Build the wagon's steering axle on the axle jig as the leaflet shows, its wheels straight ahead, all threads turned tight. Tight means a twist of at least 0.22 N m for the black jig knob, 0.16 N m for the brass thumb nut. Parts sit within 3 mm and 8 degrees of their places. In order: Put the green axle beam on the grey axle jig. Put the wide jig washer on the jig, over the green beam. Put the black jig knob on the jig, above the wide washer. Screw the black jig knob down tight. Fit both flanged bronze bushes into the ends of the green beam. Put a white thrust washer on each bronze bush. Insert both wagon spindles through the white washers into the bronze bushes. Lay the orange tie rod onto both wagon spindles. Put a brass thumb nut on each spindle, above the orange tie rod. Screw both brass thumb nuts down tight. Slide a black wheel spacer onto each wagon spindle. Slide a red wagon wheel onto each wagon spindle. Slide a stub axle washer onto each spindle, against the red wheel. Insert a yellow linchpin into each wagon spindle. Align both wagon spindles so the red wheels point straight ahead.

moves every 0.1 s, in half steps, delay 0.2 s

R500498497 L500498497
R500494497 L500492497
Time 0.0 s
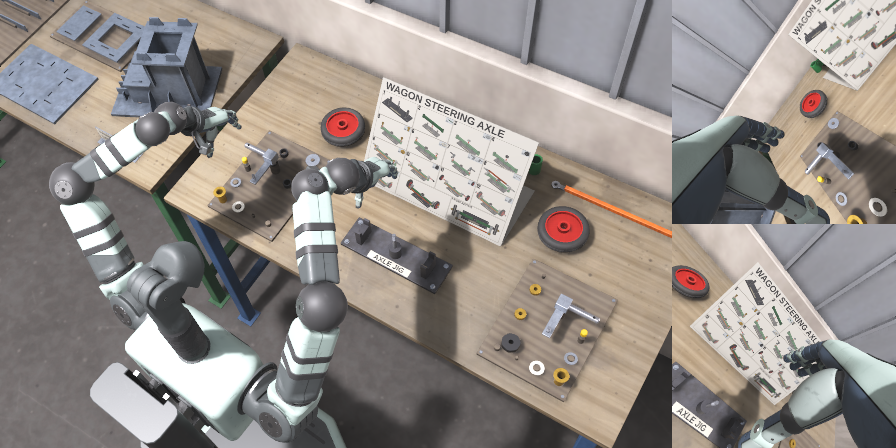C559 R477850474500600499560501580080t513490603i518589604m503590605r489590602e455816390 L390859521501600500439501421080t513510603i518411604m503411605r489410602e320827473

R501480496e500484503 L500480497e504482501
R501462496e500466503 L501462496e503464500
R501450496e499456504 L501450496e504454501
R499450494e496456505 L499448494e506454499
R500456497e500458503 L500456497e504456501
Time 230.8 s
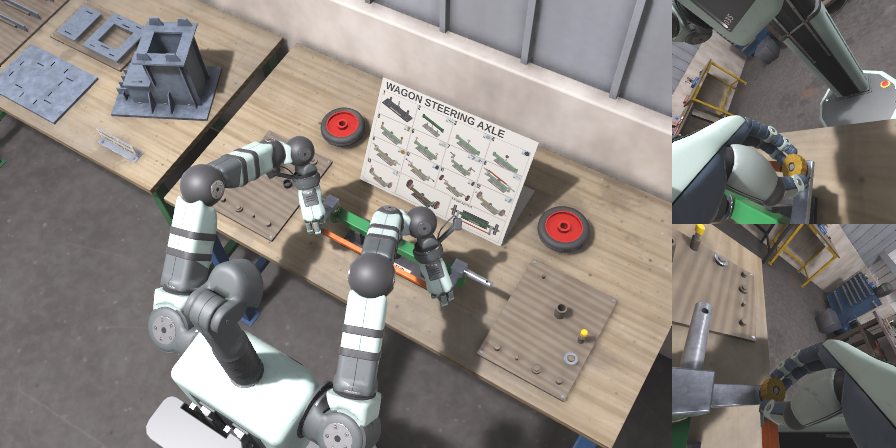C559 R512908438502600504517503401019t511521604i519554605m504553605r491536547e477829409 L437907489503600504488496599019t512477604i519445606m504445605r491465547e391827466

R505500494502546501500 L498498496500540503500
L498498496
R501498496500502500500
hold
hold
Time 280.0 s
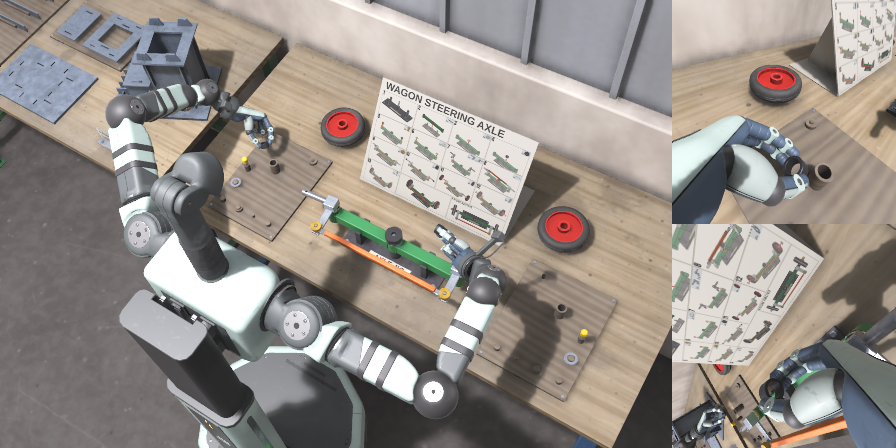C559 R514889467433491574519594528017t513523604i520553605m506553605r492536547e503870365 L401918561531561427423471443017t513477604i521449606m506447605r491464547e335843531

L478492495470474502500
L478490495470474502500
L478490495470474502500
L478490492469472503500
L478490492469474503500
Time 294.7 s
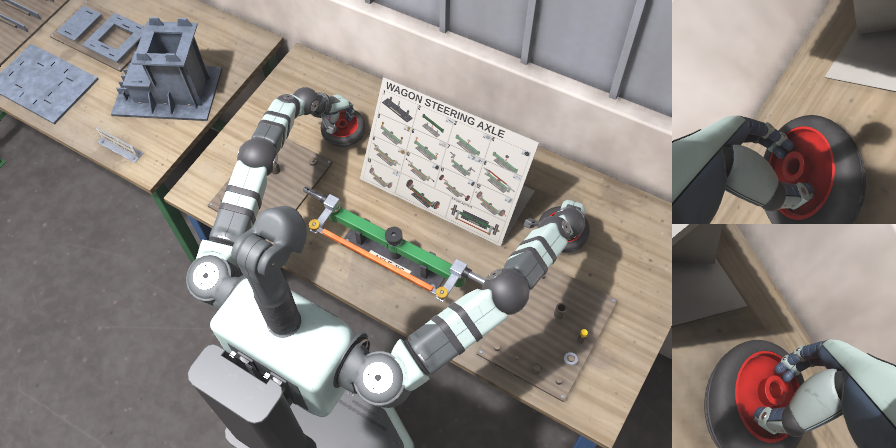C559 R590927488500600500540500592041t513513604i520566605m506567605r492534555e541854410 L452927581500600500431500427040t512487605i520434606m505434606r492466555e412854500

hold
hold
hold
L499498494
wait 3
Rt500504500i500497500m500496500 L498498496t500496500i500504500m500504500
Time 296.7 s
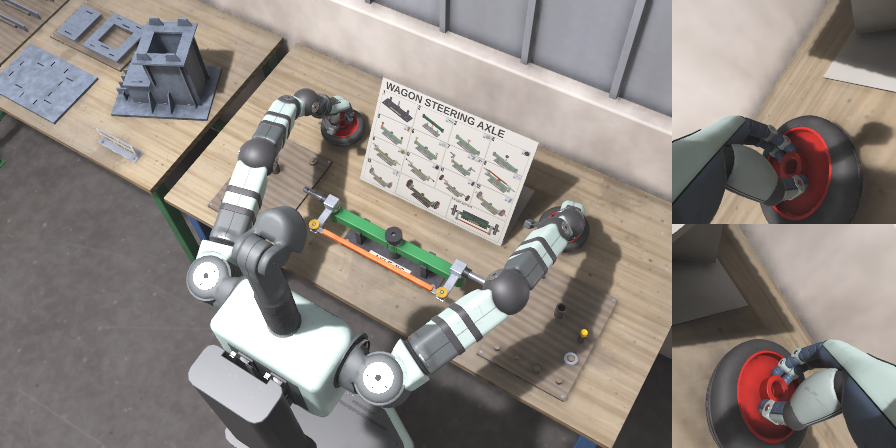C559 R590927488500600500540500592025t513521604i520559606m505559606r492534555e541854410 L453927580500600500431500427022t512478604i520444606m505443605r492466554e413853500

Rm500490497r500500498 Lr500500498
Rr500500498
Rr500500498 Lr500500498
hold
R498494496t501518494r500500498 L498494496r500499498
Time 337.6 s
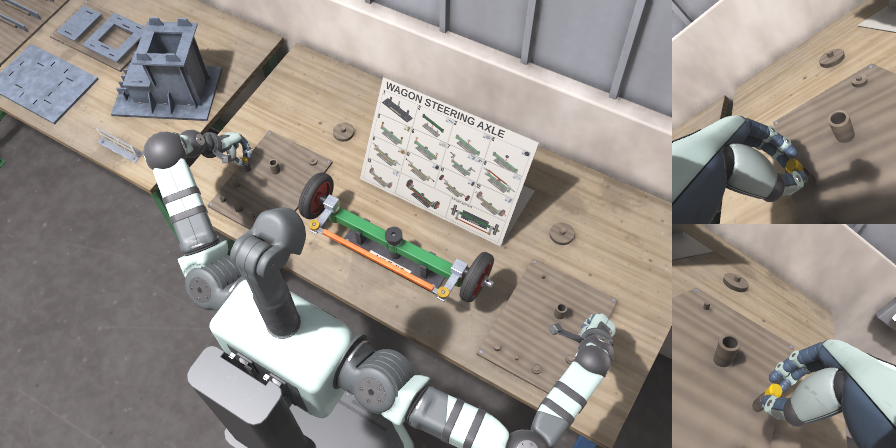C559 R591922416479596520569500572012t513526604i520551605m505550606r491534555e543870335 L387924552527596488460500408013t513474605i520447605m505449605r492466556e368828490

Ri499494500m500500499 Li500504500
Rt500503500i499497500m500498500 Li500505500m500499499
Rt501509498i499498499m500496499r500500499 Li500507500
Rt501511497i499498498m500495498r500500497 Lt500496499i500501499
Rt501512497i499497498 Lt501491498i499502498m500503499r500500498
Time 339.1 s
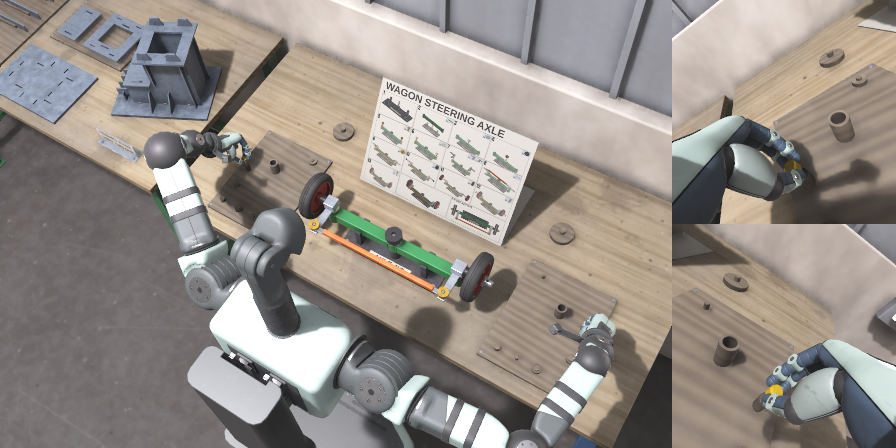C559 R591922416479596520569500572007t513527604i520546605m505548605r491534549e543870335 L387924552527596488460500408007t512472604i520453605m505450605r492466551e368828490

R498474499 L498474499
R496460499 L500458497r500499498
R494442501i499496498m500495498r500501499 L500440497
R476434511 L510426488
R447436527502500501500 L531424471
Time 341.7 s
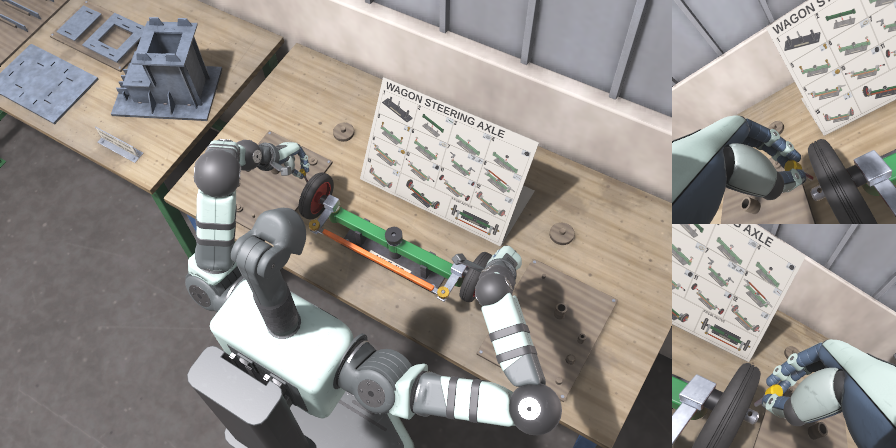C559 R540891444475594522569501573007t512527604i520546605m506549605r491536547e546847349 L433891517531594486460499408007t513472605i520453605m506450605r492464547e407798454

L495500491508500509500
L494502482512500517500
L495500483510500513500
L498498493505498507500
L496500499
L496500502500500500500
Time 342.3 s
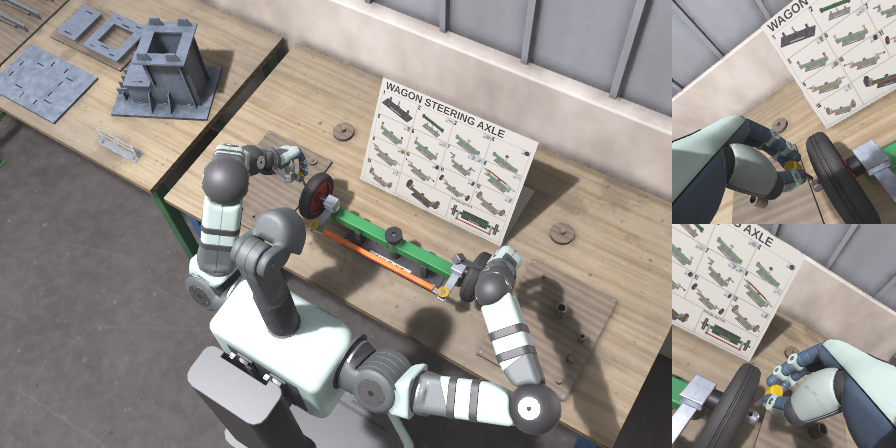C559 R540891444475594522569501572007t512527604i520546605m506549605r491536547e546847349 L432892515523597491460501408007t513472605i520453605m506450605r492464547e411798448

hold
R496500499 L498500499
R491506495498500493500 L499508494498500499500
R485514493496500486500 L501514493
R484516497496500486500 L501516496
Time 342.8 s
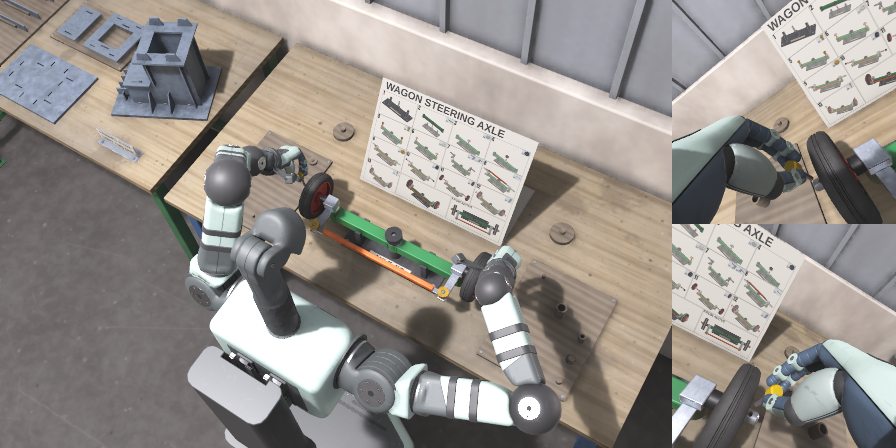C559 R540891444475594522569501573007t512527604i520546605m506549605r491536547e546847350 L432892515522597492461502408007t513472605i520453605m506450605r492464547e412798448

R486516499498500490500 L501516498
R493512499 L500512500498500499500
R498508499 L499508502
R500506500 L497506500i499503499m499506497
R500508500t501511497m499493497 L499506502
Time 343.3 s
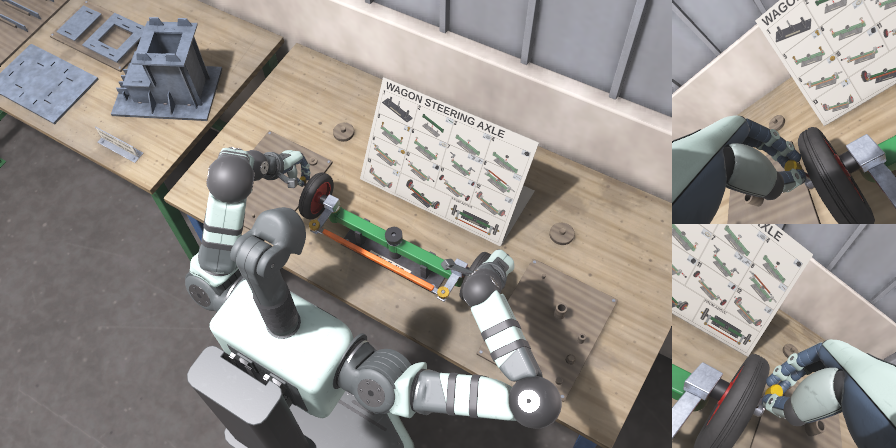C559 R538895443483597520569497572007t512527604i520546605m506549605r491536547e547845352 L433896514523597491461501408007t513472605i520454605m506450605r492464547e413799451

R500512500t501512496i498496498m499492496 L499508502
R498514499497500500500t501513496i498495498 L500508500
R497516497 L500506500
R495516496 L498504499
R497518495m500492496
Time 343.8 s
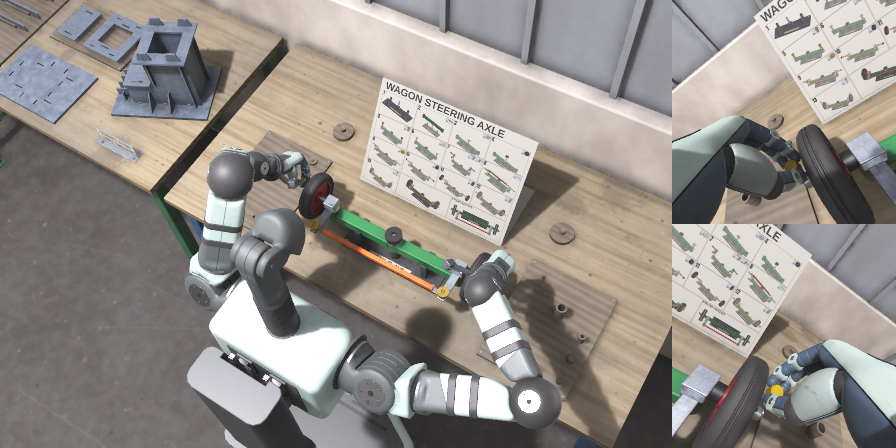C559 R539895444484596521569496572007t513528604i520545605m505548605r491536547e547846352 L433898514523597491461501408007t513472605i520453605m505451605r492464547e413800453

hold
hold
R498504493
R499492492 L500500500
R501480493
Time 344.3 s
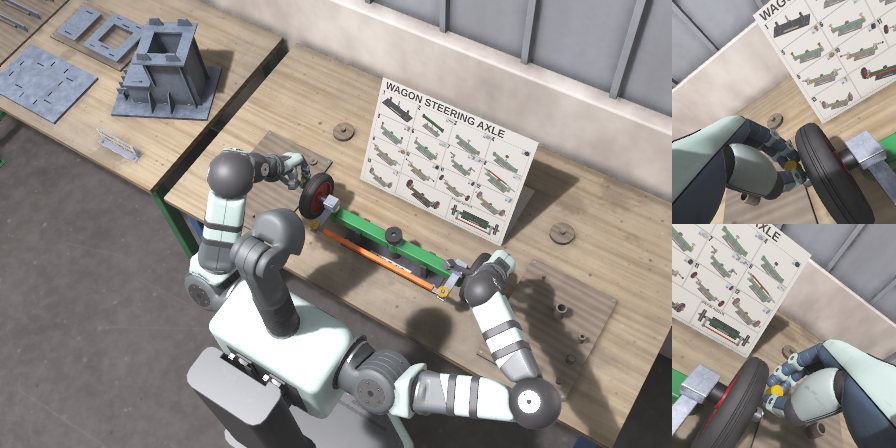C559 R539895444484596522569495572007t512527604i520545605m505548605r491536547e547846352 L433898514523597491461501408007t513472605i520453605m505451605r492464547e413800453

R501470496t500509498i499497499m500494497
R498478496
hold
hold
hold
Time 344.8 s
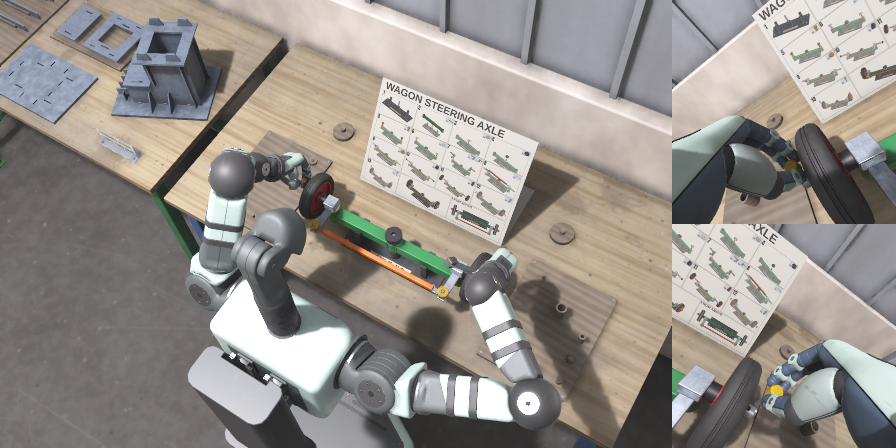C559 R539892442483597520569497572007t512527604i520546605m505548605r491536547e546844351 L433898514523597491461501408007t513472605i520453605m505451605r492464547e413800453

R494506501497500500500
R492514501496500502500
R492516501496500502500
R494514501496500502500
R497510500
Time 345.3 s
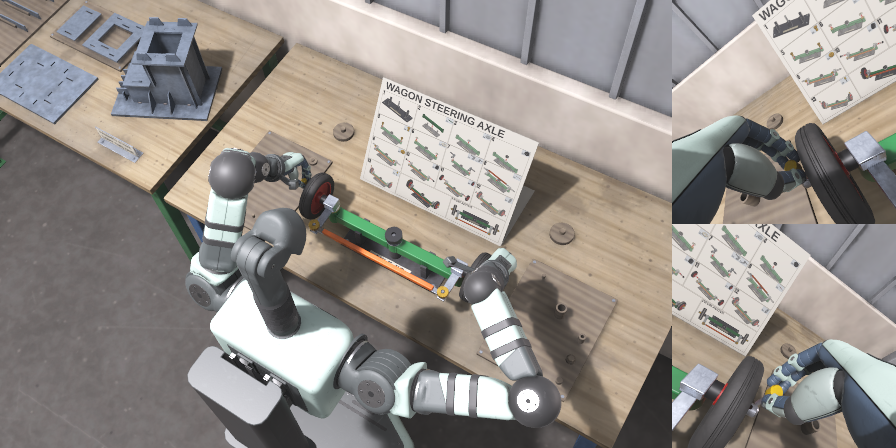C559 R539893443483597518569499572007t512527605i520546605m505549605r491536547e546844352 L433898514523597491461501408007t513472605i520453605m505451605r492464547e413800453

R499508502
R500506500
R500506500
R500506500 Lt500490497m500505498
R497506500
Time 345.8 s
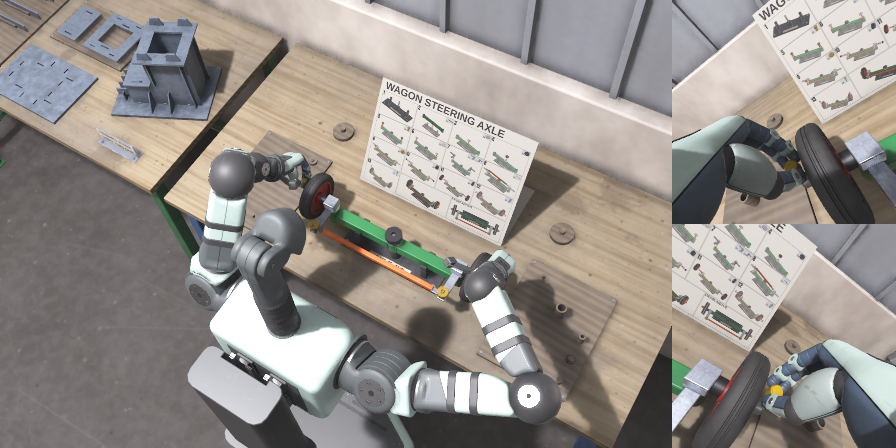C559 R539896443482597516569501572007t512527605i520546605m505549605r491536547e547844353 L433898514523597491461501408007t513472605i520453605m505451605r492464547e413800453

R496506499
R496504499
hold
hold
hold
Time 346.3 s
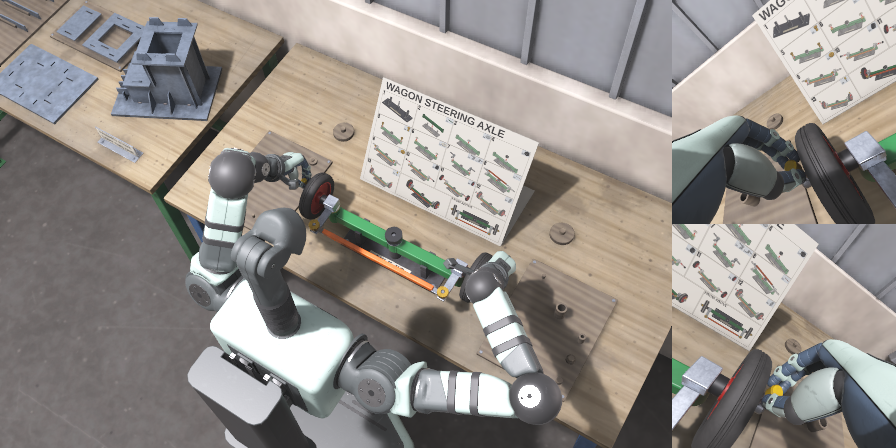C559 R539897443482597516569501572007t512527605i520546605m505549605r491536547e547845353 L433898514523597491461501408007t513472605i520453605m505450605r492464547e413800453

hold
R497500500
R497506500i500498499 L498504499502500501500
R494516501498500496500 L500516497503500503500
R493524502 L500524497505500504500
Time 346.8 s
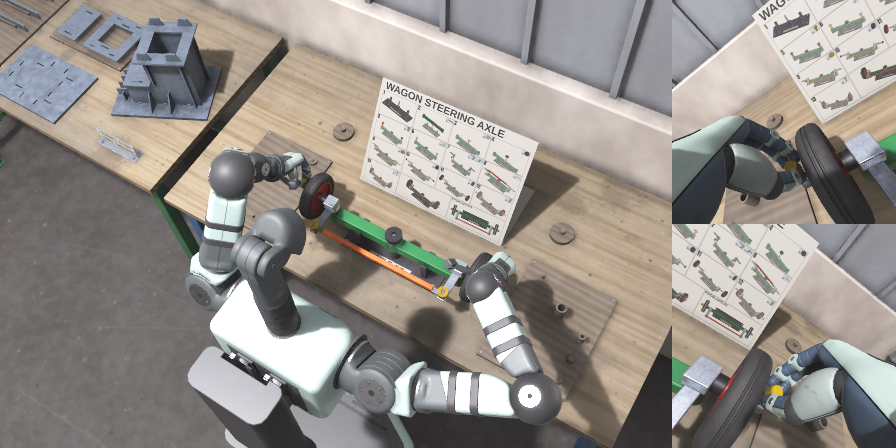C559 R539898443482597516569501572007t512527605i520546605m505549605r491536547e547845353 L433898514523597491461501408007t513472605i520453605m505450605r492464547e413800453

R495526503498500496500 L498528499
R497522500 L497522500
hold
hold
Rt499511496i499497499m499492496 Lt500489496m500506497
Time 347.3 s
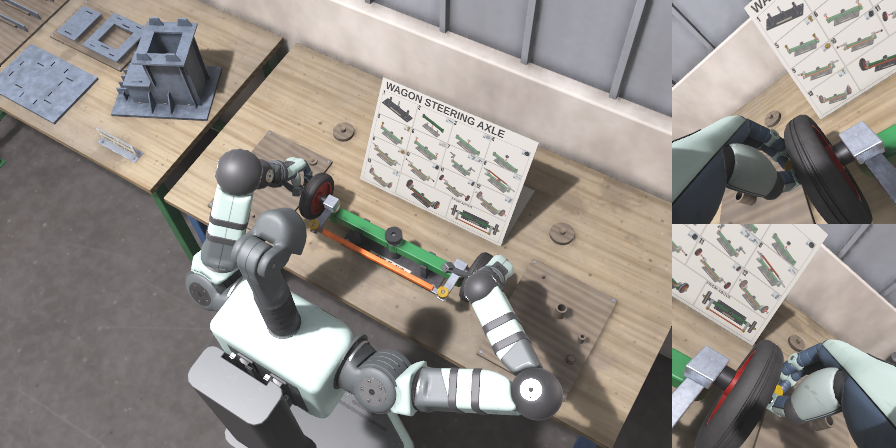C559 R539904444484598515569500572007t512527605i520546605m505549605r491536547e547845356 L433904514521598493461502408007t513472605i520453605m505450605r492464547e416802457

Rt499509497m499493497 Lt499491497
R497500500
Rm500493497 Lm500505498
L498500499
hold
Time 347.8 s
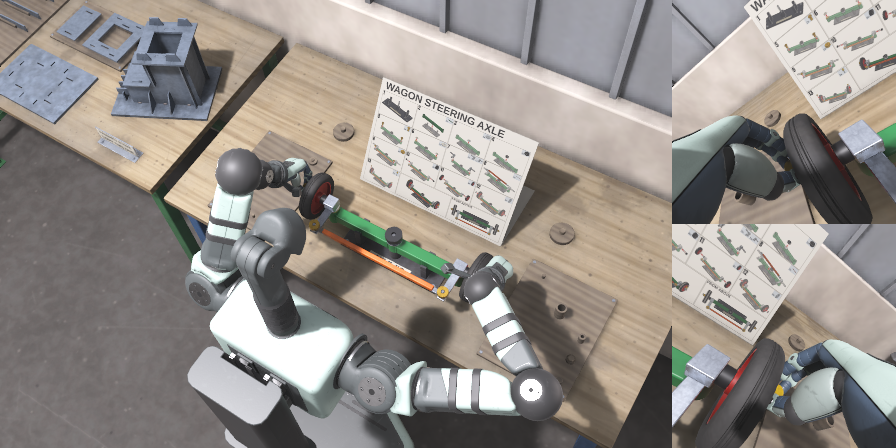C559 R538904444484598515569500572007t512528604i520546605m504549605r491536547e548845355 L433904514521598493461502408007t512472604i520453605m505450605r492464547e416803457

hold
hold
hold
Rt500510497m500492497
Rt500512496i499496499m500492496
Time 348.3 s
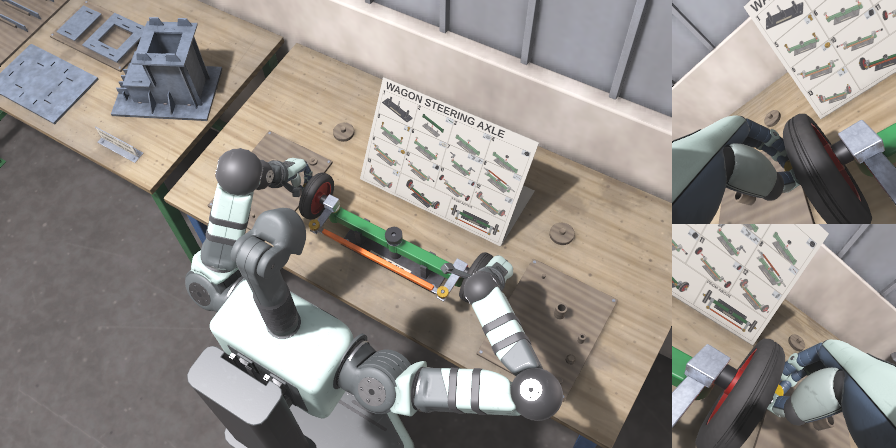C559 R538904444484598515569500572007t512528604i520546605m505549605r491536547e548845356 L433904514521598493461502408007t512472604i520453605m506450605r492464547e416803457

Rt500513496m500491496
hold
hold
hold
hold
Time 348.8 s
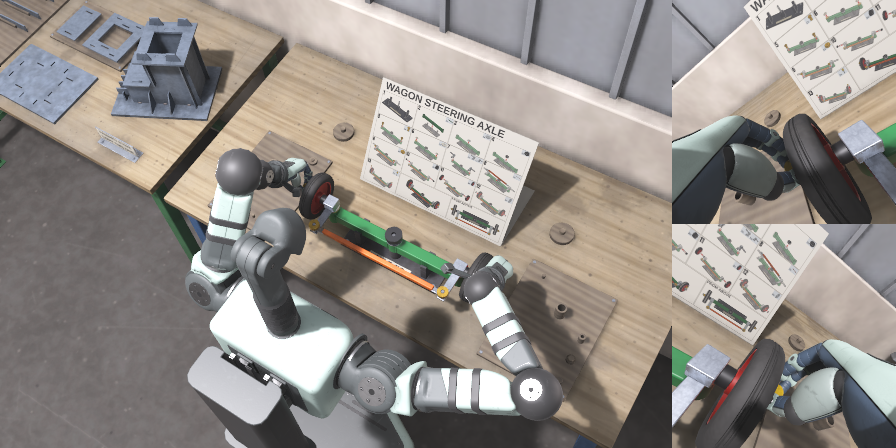C559 R538904444484598515569500572007t512528604i520546605m505549605r491536547e548845356 L433904514521598493461502408007t512472604i520453605m506450605r492464547e416803457

hold
Rt500511497m500492497 Lt501492498
Rt500505499i500499500m500497499 Lt500497499i500501500m500502499
Rt500499500i500501500m500501500 Lt500501500i500499500m500499500
hold
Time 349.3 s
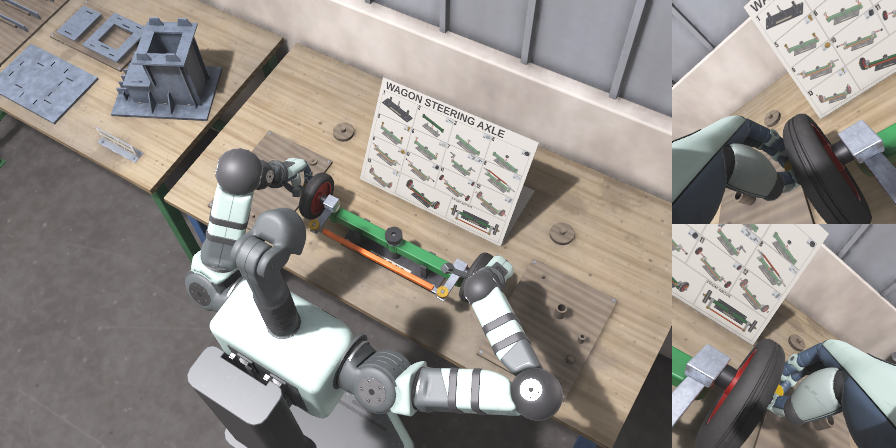C559 R538904444484598515569500572007t512528604i520546605m505549605r491536547e548845356 L433904514521598493461502408007t512472604i520453605m506450605r492464547e416803457

Rt500499500i500501500 Lt500501500i500499500m500499500
Rt500499500i500501500m500501500 Li500499500m500499500
Rt500498500i500503500m500502500 Lt500502500i500497500m500497500
Rt500494500i500508500m500507500r500499502 Lt500506500i500492500m500493500r500501502
Rt500492500i500512500m500509500r500499504 Lt500508500i500490500m500492500r500501504
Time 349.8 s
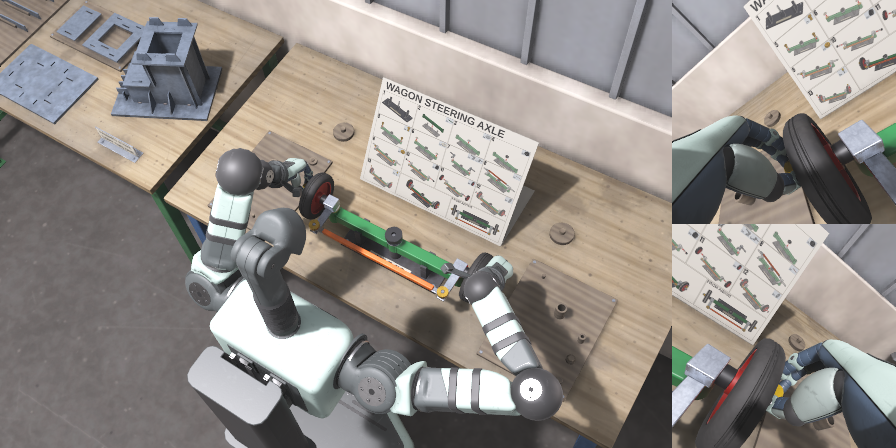C559 R538904444484598515569500572011t512526605i520548605m505550605r491536547e548845356 L433904514521598493461502408011t512474605i520452605m506448605r492464547e416803457

Rt500494500r500498506 Lt500506500m500494500r500502505
Rt500498500m500504500r500498505 Li500495500r500502505
Ri500502500r500499505 Lt501501500r500501505
Rr500500503
hold
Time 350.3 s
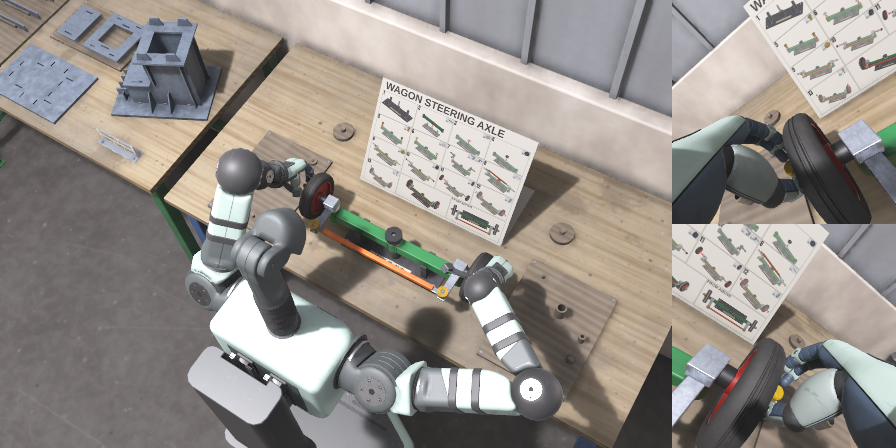C559 R538904444484598515569500572028t512519605i520559605m505559605r492534552e548845356 L433904514521598493461502408027t512481605i520441605m506440605r492466552e416803457

hold
L497500500e492500504
Le461490510
Le432484514
L496500499e418486518
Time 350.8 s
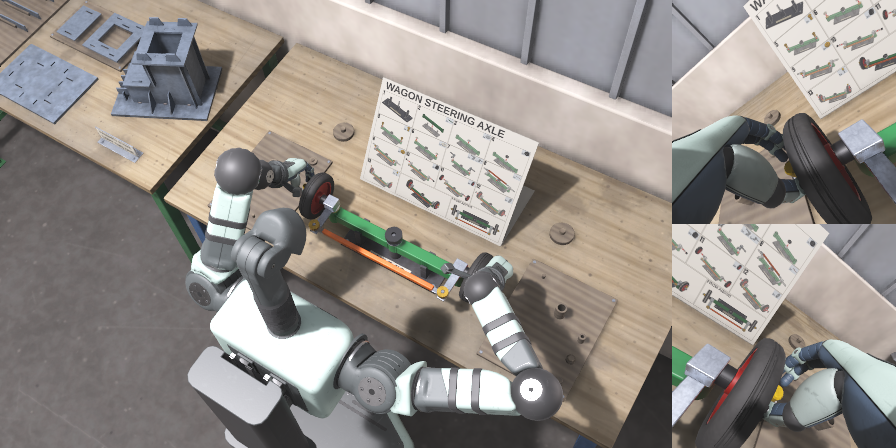C559 R538904444484598515569500572028t512519605i520560605m505560605r492534555e548845356 L433904514521598493461502408028t513481605i520440605m506440605r492466555e415802457

Le415492522
Le417498523
Le417506526
Le419514527
Le420520528
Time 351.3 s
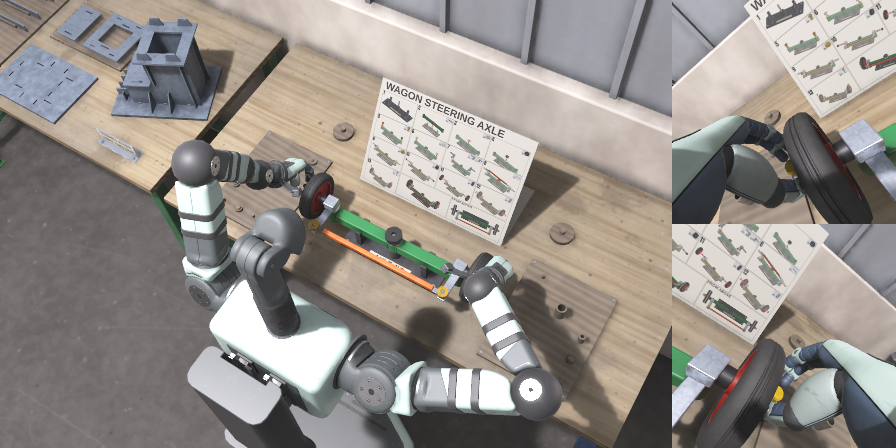C559 R538904444484598515569500572028t512519605i520560605m505560605r492534555e548845355 L433904514521597493461502408028t513481605i520440605m506440605r492466555e395800461

Le424526531
Le427534533
Le429540533
Le435546535
Le441550535
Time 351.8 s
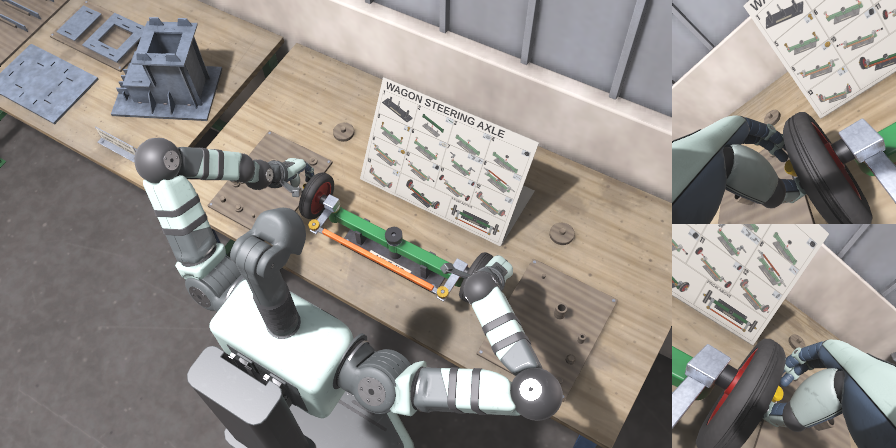C559 R538904444484598515569500572028t512519605i520560605m505560605r492534555e548845356 L433904514521597493460502408028t513481605i520440605m506440605r492466555e374805469

Le448554535
Le454558535
L500500497e459562534
Le465562533
Le473560530
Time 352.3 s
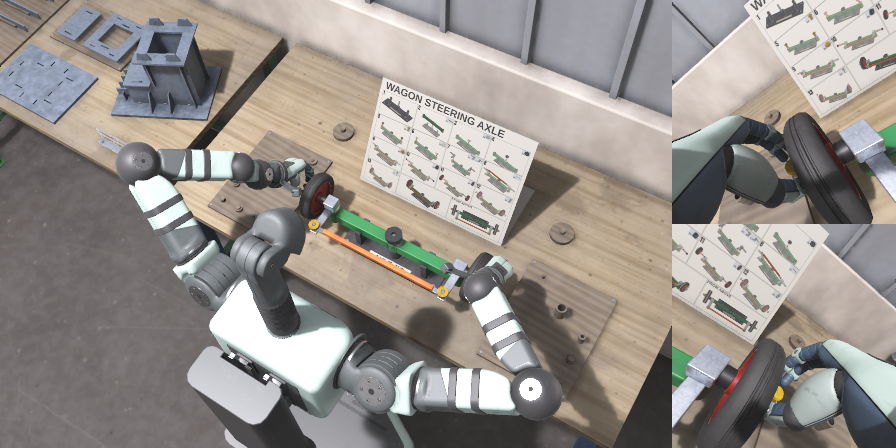C559 R538904444484598515569500572028t512519605i520560605m505560605r492534555e548845356 L433904514521597493461502408028t513481605i520440605m506440605r492466555e358819477

L500500497e479558529
Le484556526
Le490552522
L500500497499502502500e494548521
R504484495500498500500t501497500i500502500m500503500 L496484502499504502500t500503500i500497500m500497500e490538512
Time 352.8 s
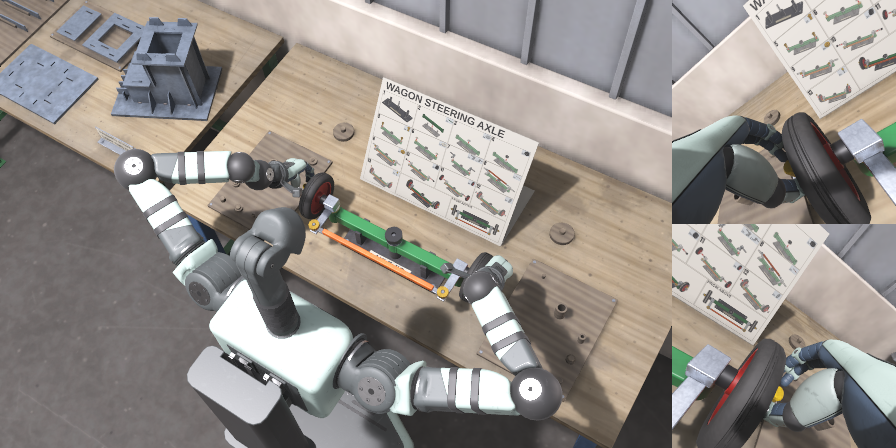C559 R538904444484598515569500572028t512519605i520560605m505560605r492534555e548845356 L433904514521597493461502408028t513481605i520440605m506440605r492466555e351834484

R516456490498494499500t501494500i500506500m500506500 L485454509499506502500t500507500i500493500m500494500
R516430493498486496500t500493500i500507500m500507500 L487428510502514504500m500493500
R498418506495476493500 L504416498504524508500e505472491
R469428526492474488500t500497500e488446540 L534428481504526514500e540446502
R438456545487484484500e481422580 L566460461508518519500
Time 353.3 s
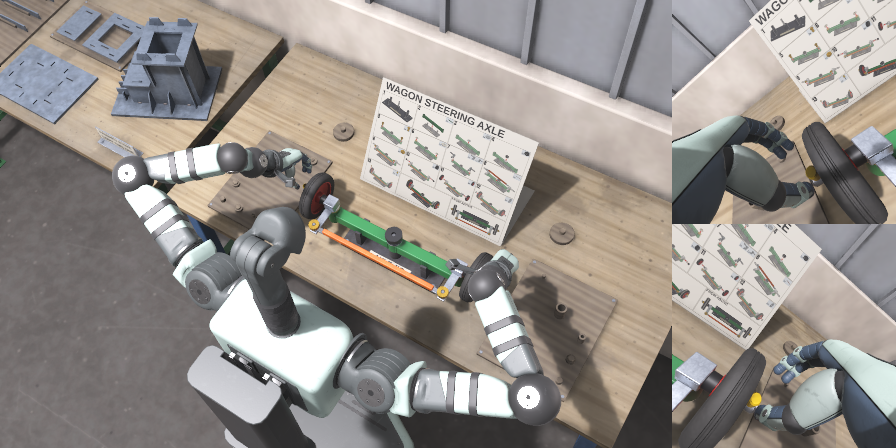C559 R541894443485598513564500577039t513514605i520565605m505566605r492534555e547844353 L431894516518598492454501411040t513487605i520434605m506434605r492466555e347841485

R420492554487492481500e473418607 L583498449512508520500
R421524549488498483500 L580530446512502517500
R441548532492500488500 L555550457508500512500
R467562515 L526564475
R489556501 L505556491502500501500
